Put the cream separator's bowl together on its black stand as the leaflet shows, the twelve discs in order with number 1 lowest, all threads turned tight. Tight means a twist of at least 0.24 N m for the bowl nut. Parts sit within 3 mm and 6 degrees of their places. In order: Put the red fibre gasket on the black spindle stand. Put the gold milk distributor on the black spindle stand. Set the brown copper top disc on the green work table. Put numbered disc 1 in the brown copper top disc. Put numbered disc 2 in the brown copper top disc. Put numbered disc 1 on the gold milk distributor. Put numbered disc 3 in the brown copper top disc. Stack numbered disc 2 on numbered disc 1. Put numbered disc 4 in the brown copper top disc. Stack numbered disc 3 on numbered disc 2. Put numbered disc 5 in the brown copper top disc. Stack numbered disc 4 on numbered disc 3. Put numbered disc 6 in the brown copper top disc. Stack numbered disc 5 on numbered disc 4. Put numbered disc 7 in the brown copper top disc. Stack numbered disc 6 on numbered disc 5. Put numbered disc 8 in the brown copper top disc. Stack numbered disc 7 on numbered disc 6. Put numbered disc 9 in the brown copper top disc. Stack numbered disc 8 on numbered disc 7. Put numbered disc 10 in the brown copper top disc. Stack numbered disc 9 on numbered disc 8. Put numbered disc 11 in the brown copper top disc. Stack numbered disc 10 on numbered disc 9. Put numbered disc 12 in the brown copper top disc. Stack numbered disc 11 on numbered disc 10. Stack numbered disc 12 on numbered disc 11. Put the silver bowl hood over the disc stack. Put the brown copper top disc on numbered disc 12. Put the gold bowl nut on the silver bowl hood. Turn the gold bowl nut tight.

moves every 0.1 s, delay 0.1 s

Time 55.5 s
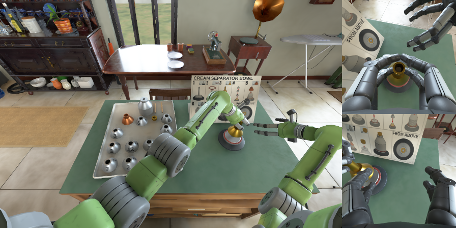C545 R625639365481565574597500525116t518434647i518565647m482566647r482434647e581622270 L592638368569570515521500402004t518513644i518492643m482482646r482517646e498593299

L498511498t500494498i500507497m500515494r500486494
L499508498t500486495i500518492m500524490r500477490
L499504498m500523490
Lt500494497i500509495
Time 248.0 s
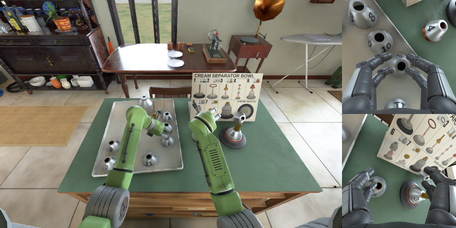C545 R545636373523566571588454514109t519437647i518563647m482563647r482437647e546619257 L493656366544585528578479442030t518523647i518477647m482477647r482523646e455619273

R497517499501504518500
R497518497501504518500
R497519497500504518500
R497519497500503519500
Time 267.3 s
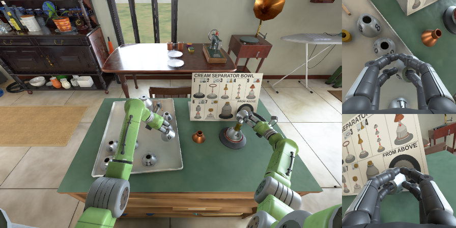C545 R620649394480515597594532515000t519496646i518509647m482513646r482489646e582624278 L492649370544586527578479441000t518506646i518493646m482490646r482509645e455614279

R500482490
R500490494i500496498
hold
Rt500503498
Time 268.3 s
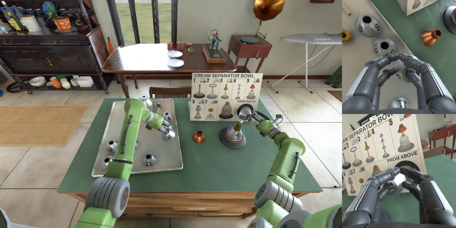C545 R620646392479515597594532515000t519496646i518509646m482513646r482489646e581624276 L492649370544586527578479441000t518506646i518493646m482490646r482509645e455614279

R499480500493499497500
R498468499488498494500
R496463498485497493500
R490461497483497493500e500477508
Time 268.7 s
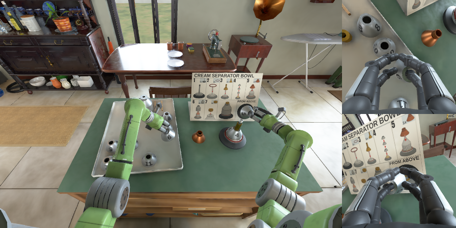C545 R620636392478530593595527513000t519496646i518509646m482513646r482489646e581618277 L492649370544586527578479441000t518506646i518493646m482490646r482509645e455614279

R482465496482498493500
R471476493482498492500
R460486490482497492500
R450495488484497493500
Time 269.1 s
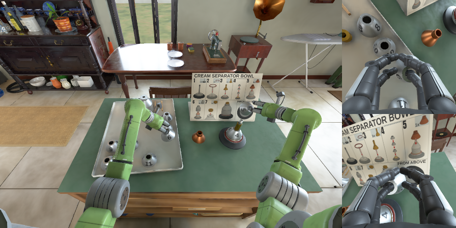C545 R609627389480554582597520510000t519496646i518509646m482513646r482489646e576611278 L492650370544586527578479441000t518506646i518493646m482490646r482509645e455615278

R444500487485497494500
R441504486485497494500
R441504486485497494500
R441504486485497494500
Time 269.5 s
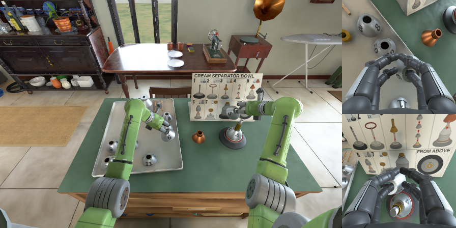C545 R587628384484571568599513509000t519496646i518509646m482513646r482489646e566609276 L492650370544586527578479441000t518506646i518493646m482490646r482509645e455615279

R441505486485497494500e478496502
R446508488485497495500
R453513489486497495500
R459517491487497495500
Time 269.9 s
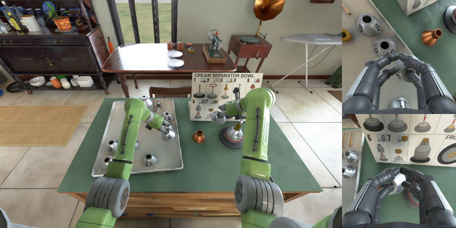C545 R566631379489585552599507510000t519496646i518509646m482513646r482489646e557607276 L492649370544586527578479441000t518506646i518493646m482490646r482509645e455614279

R462521491487497495500
R464524492487498496500
R467525492487498496500
R472522493489498496500
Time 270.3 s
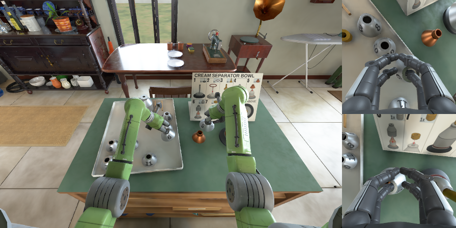C545 R550642375494594533599502513000t519496646i518509646m482513646r482489646e551605279 L492649370544586527578479441000t518506646i518493646m482490646r482509645e455614279

R479517494492498496500
R488509496495499498500
hold
Re499507503
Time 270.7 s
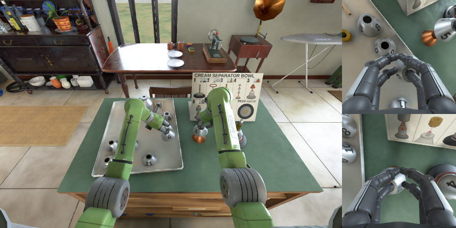C545 R546646374497596527599500514000t519496646i518509646m482513646r482489646e549605282 L492649370544586527578479441000t518506646i518493646m482490646r482509645e455614278

hold
R500500499
hold
hold
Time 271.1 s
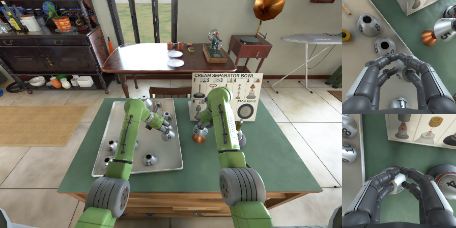C545 R546646374496596527599500514000t519496646i518509646m482513646r482489646e549606282 L492649370544586527578479441000t518506646i518493646m482490646r482509645e455614278

hold
R500506498
R500513497
R499517496
R499515497
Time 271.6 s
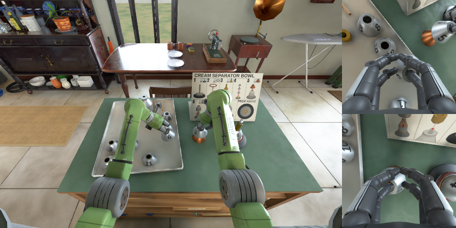C545 R546650373496596527599500514000t519496646i518509646m482513646r482489646e549608281 L492649370544586527578479441000t518506646i518493646m482490646r482509645e455614279

R499509497
hold
hold
R500499499i500497498
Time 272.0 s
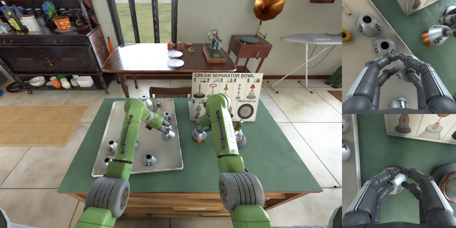C545 R546653373496596527599500514000t519496646i518509646m482513646r482489646e549609280 L492649370544586527578479441000t518506646i518493646m482490646r482509645e455614279

R500500499t500502498
Rt500496500i500502500m500501500r500499500
R500501499t500486501i500510501m500506501r500493501
R500501499t500481501i500515501m500509501r500488501
R500501499t500485500i500514501m500509501r500489500
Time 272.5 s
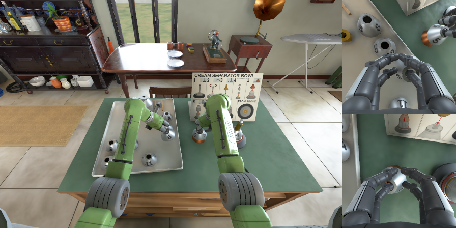C545 R546654373496596527599500514017t519483647i518517646m482518646r482483647e549609280 L492649370544586527578479441000t518506646i518493646m482490646r482509645e455614279

Ri500508500r500493500
Ri500503500m500502500r500497500
hold
R499498498
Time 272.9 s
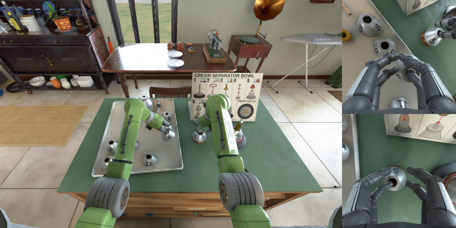C545 R546654373496596527599500514032t519476646i518524647m482523647r482477646e549609280 L492649370544586527578479441000t518506646i518493646m482490646r482509645e455614279

R495491496t500501500i500499500
R492484494
R491479493
R493479495
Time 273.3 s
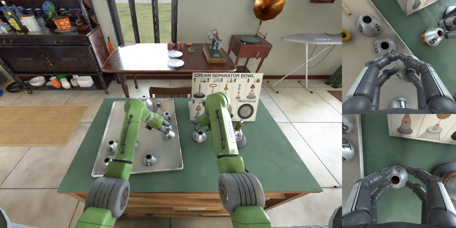C545 R543649371496596528599500514031t519477646i518523647m482523647r482477646e548607279 L492649370544586527578479441000t518506646i518493646m482490646r482509645e455614279

R497486497
R499494499
hold
hold
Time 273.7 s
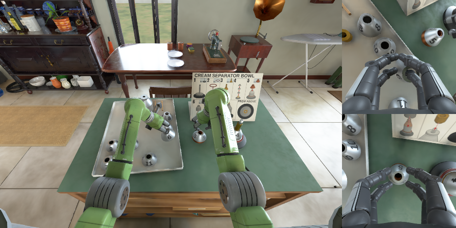C545 R542645371496596528599500514031t519477646i518523647m482523647r482477646e548606279 L492649370544586527578479441000t518506646i518493646m482490646r482509645e455614279

Re499505501
hold
R500500498503501500500t500494500i500506500m500507500r500494500
R500501498506501500500t500488500i500512500m500512500r500488500
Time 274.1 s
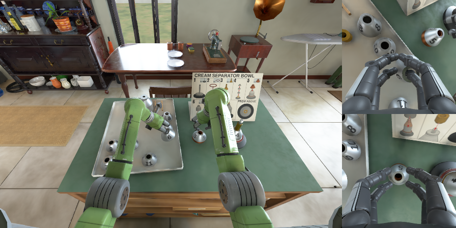C545 R542645371496595530599500513037t519473646i518526647m482526647r482474647e548607279 L492649370544586527578479441000t518506646i518493646m482490646r482509645e455614278

R500502498509502501500t500484500i500516500m500517500r500484500
R500501499511502501500t500483500i500518500m500518500r500482500
R499502499512502501500t500483500i500518500m500518500r500481500 Li500503499
R499503498511502501500t500483500i500519500m500518500r500481500
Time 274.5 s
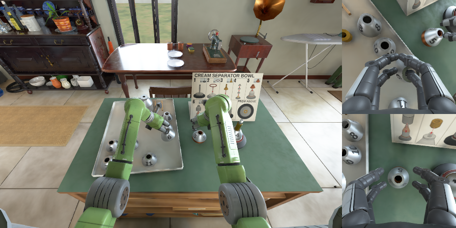C545 R542646371496591542599499511074t519454646i518544647m482545647r482456647e548612271 L492649370544586527578479441000t518506646i518493646m482490646r482509645e455614279

R499503498511502501500t500485500i500518500m500518500r500482500
R499503499511502501500t500488500
R499504499511502501500
R500504499511502501500
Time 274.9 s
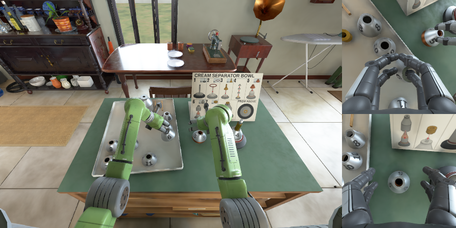C545 R542647372496583555600499507108t519438647i518562647m482562647r482438647e548618263 L492649370544586527578478441000t518506646i518492646m482490646r482509645e455614279

R500503498511502501500
R499503498511502501500r500499500
R499504499510502501500
R499507499509501500500
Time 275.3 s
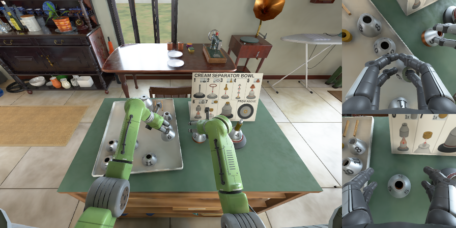C545 R542649372497574567600500505109t519437647i518562647m482562647r482437647e548623256 L492649370544586527578479441000t518506646i518492646m482490646r482509645e455614279

R499509499506501500500
R500511499
R500512499
R500512499
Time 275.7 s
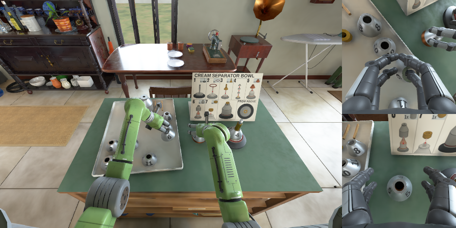C545 R542653372498571571600500504109t519437647i518562647m482562647r482437647e549625252 L492649370544586527578479441000t518506646i518492646m482490646r482509645e455614279

R500512499
R500511499
R500508499 Li500504498
R500504499
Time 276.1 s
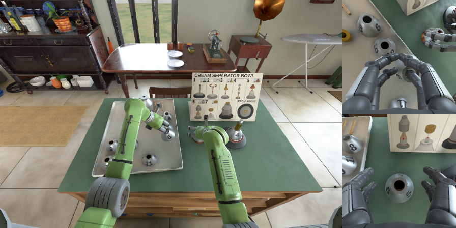C545 R542658372498571571600500504109t519437647i518562647m482562647r482437647e549626252 L492649370544586527578479441000t518506646i518493646m482490646r482509645e455614279

hold
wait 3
R500504498t500506500i500496500m500496500r500505500
R500509497i500490500m500490500r500510500
R501512496
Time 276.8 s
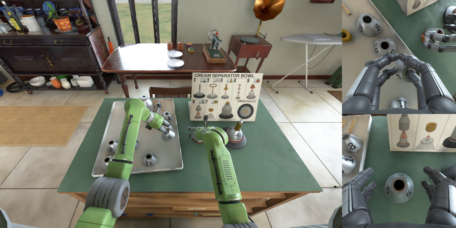C545 R542660372498571571600500504101t519441647i518558647m482558647r482442647e549627251 L492649370544586527578479441000t518506646i518493646m482490646r482509645e455614279

R501510497t500502500i500496500m500496500r500504500
R501506498i500498500m500498500r500502500 Li500503499
Rt500502500
Rt500504500
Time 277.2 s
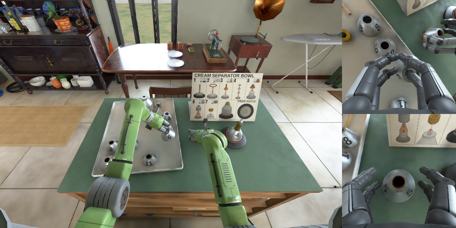C545 R542663371498571571600500504094t519443647i518553647m482553647r482446647e549628250 L492649370544586527578479441000t518506646i518493646m482490646r482509645e455614279

R499499499t500503500i500497500m500496500r500504500
Ri500496500r500504500
Rt500501500i500499500m500499500r500501500
Rt500502500i500499500m500499500r500501500
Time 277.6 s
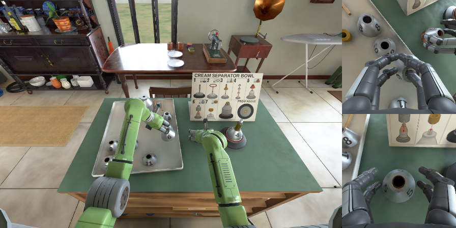C545 R542663371498571571600500504087t519447647i518550647m482550647r482450647e549628250 L492649370544586527578479441000t518506646i518493646m482490646r482509645e455614279

Rt500508500i500496500m500496500r500504500
R499499499t500505500
Rt500504500i500496500m500496500r500504500
R499499499t500502500i500496500m500496500r500504500
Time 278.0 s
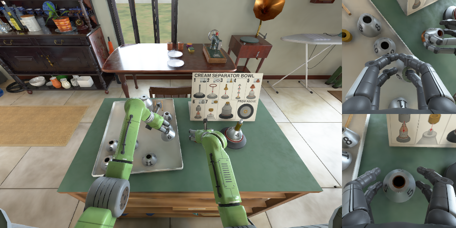C545 R542663371498571571600500504078t519453647i518547647m482547647r482453647e549628250 L492649370544586527578479441000t518506646i518493646m482490646r482509645e455614279

Rt500502500m500500499r500504500
Rt500502500i500497500m500501500r500499500
Rt500503500r500499500
Rt500501500i500497500m500495500r500504500
Rt500501500i500496500m500494500r500505500
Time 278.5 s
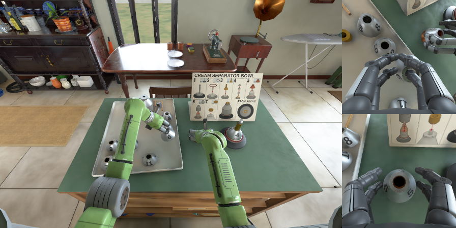C545 R542663371498571571600500504071t519456647i518543647m482547647r482453647e549628250 L492649370544586527578479441000t518506646i518493646m482490646r482509645e455614279

Rt500501500m500494500r500506500
R500498499
R500490499
R500479499i500503500m500497500r500503500
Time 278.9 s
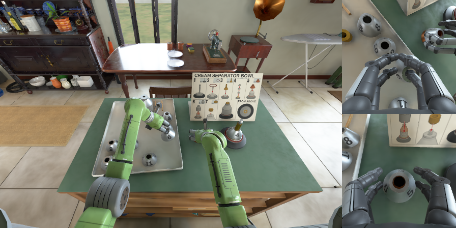C545 R542662371498571571600500504067t519457647i518540647m482546647r482454647e549627250 L492649370544586527578479441000t518506646i518493646m482490646r482509645e455614279

R500465499m500496500r500504500
R499455499m500495500e500491508 L501499499500500501500
R499448499r500505500e499489511 L509498500500500502500
R500446499m500494500r500506499 L520498501500501504500
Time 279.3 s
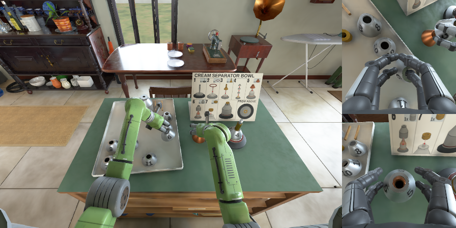C545 R542645371498570571600500504069t519457647i518542647m482546647r482454647e549624253 L493649370543586527578479441000t518506646i518493646m482490646r482509645e456614279

R506445499 L534497503499502506500
R514448499m500493500r500507499e501486518 L546497504499502508500
R528457499500500503500m500492500 L553495506499502509500
R541469499500500505500r500507500 L555495505499502510500
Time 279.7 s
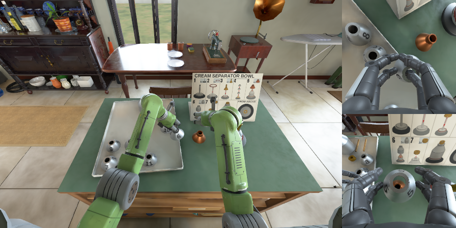C545 R547624371497570571600501504070t519457647i518543647m482546647r482455646e549618259 L510648372535591524578487439000t518506646i518493646m482490646r482509645e465610286

R550484498499500506500m500491500r500508500 L555494505499503510500
R554493498499500506500 L554495504500503509500
R555498498500500506500m500490500r500509500 L550495504500503508500
R555499498500500506500m500490499r500510500 L543497504500502508500
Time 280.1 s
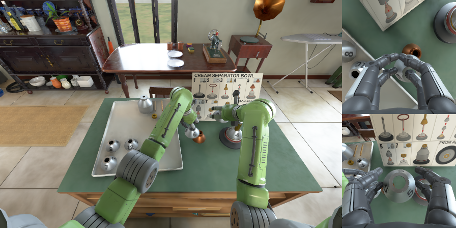C545 R568620370490570571599510504070t519457647i518543647m482545647r482454646e555614262 L532647374523595522577496436000t518506646i518493646m482490646r482509645e480600294

R554500498500500506500m500490499 L530503503500501505500
R549504499500500505500m500489499r500511500 L517510501500501503500
R534517499500501503500 L506515499
R518530498r500512500 L501515499
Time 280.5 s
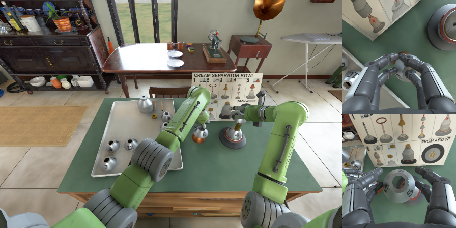C545 R587624370485569570598517504070t519457647i518543647m482545646r482454647e562613265 L540651375517596521576500435000t518506646i518493646m482490646r482509645e487596298

R505533498m500489499r500513499 L498510499i500504498
R501529498m500488499
R499524498r500514499
R500520498m500487499 Li500504499
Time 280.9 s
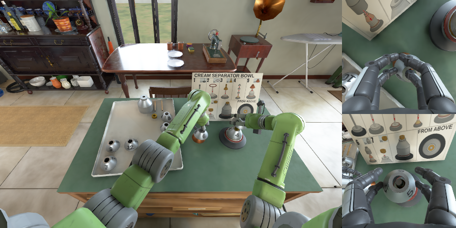C545 R590637370485570570598517504070t519457647i518543647m482545646r482455647e562618263 L541653376518596521576500435000t518506646i518493646m482490646r482509645e487597298

R500511498r500514499
Rr500515499e503514505
Rm500486499
Rr500516499
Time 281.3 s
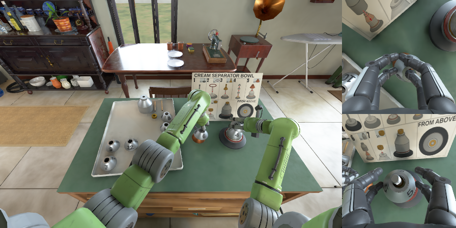C545 R590639370485569570598517503070t519457647i518543647m482545646r482455647e561620263 L541653376518596521576500435000t518506646i518493646m482490646r482509645e487597298

Rm500485499
Rr500517499
hold
Rm500484499r500517499
Rr500518499
Rm500483499
R498498499r500518498
Rr500518498 L498498498
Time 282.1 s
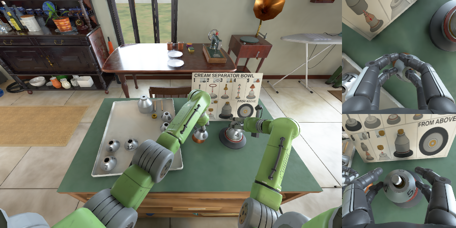C545 R590639370485570570598517503070t519457647i518543647m482545647r482455647e561620263 L541653376518596521576500435000t518506646i518493646m482490646r482509645e487597298

Rm500482499r500519498
Li500503498
Rm500481499
Rr500519498
R499500500m500480498r500520498 L499500499t500500499i500502499m500501499r500499499
R499502500r500520497 Lt500507500i500494500m500495500r500505500
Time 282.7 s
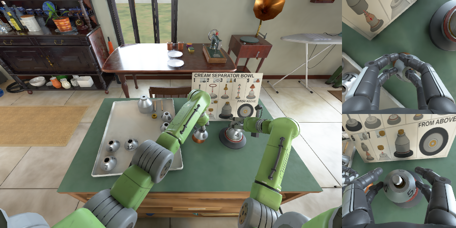C545 R590639370485569570598517503070t519457647i518543647m482545647r482455647e561620263 L540653375518596521576500435000t518506646i518493646m482490645r482509645e487597298

R498503500m500479498 L499501499t500515501i500486501m500489501r500511501
R498503500r500521497 L499501499t500516500i500484501m500488501r500513501
R498502499m500478497 Lt500511500m500491501r500511501
R497502499
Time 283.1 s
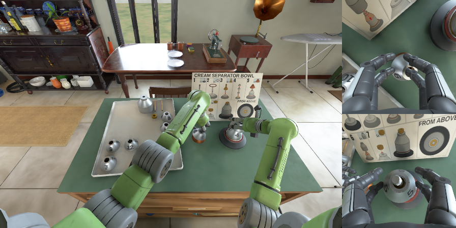C545 R590641370485569570598517503070t519457647i518543647m482545647r482456647e561621263 L540654375518596521576500435025t518521646i518480646m482480646r482520646e487597298

R496501499r500521497 Li500498500r500502500
R497501499m500477497 Lt500500501i500501500
R498502498r500522497 L500495496t500499500i500501500r500499500
R498503498 L502487491
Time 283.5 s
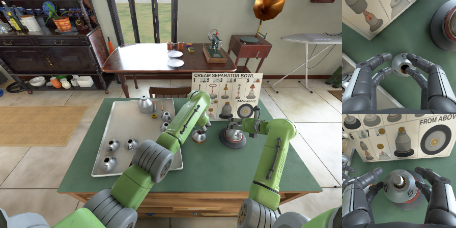C545 R589641370485569570598517503070t519457647i518543647m482545647r482456647e561621262 L540654375518596521576500435031t518524647i518477647m482477647r482524646e487597297

R499505498500500498500 L503481489
R499507499500500493500m500476496 L503477491
R500510499500500489500r500523497 L501482494
R500513499501500488500m500475496 L500490497
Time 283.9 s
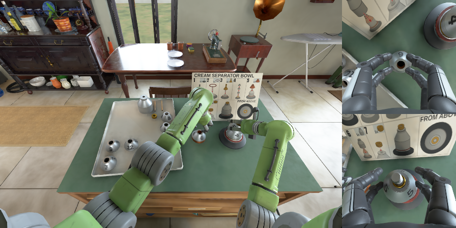C545 R589644370490570570599511503070t519457647i518543647m482545647r482455647e559623261 L542646372518596521576500435029t518523646i518477647m482477647r482523646e487595295

R500515499501500490500
R500512499m500475496r500524496
R499509499
R499507499m500474496
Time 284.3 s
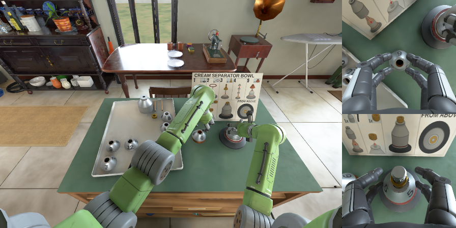C545 R590651370497571571600500504070t519457647i518543647m482545646r482455647e558626259 L542645372518596521576500435029t518523646i518477647m482477647r482523646e487595295

R499506499
R499503499m500474496r500525496
Re502507504 L498499499
R499499499m500473496r500526496
